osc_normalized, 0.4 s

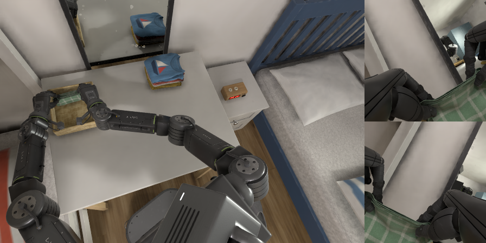R 727 -1 898, 67 13 -73, 74 -26 63, 0, tips 12 32 106, 20 41 105, 6 43 106, -8 36 47, -18 35 43. L 758 87 896, 44 -52 -73, -74 26 -63, 0, tips 13 -29 106, 21 -39 105, 6 -38 105, -9 -36 47, -18 -35 43. Base. Camera 165 56 1748, 22 -35 -91, -61 -78 15

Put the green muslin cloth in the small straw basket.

[-0.136, 0.049, -0.106, 0.042, 0.088, 0.000, 0.99, 0.000, 0.000, 0.000, 0.000, 0.000, 0.000, 0.000, 0.000, 0.000, 0.000, 0.000, 0.000, 0.000, 0.000, 0.000, -0.138, 0.046, -0.107, 0.026, 0.100, 0.007, 1.00, 0.000, 0.000, 0.000, 0.000, 0.000, 0.000, 0.000, 0.000, 0.000, 0.000, 0.000, 0.000, 0.000, 0.000, 0.000, 0.000, 0.000, 0.000]
